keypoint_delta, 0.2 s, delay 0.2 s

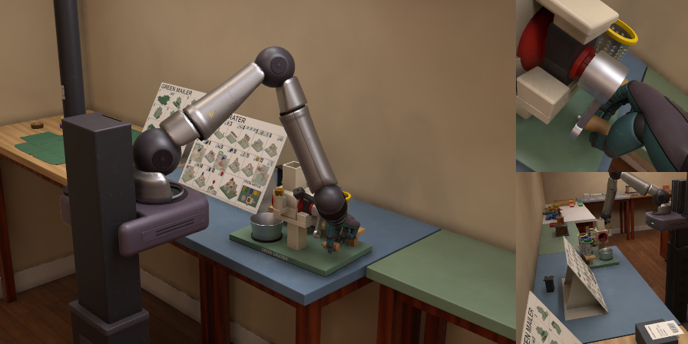R 209 821 1775, -9 98 18, 57 -9 82, 21, tips 15 27 124, 24 63 125, 6 64 125, -10 42 57, -22 41 52. Base. Camera 1759, 0 32 95, 100 0 0

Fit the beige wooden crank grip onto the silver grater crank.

R522482507464487459449506433t502517495i499491497m500493497r500501499l500500500 B500500500
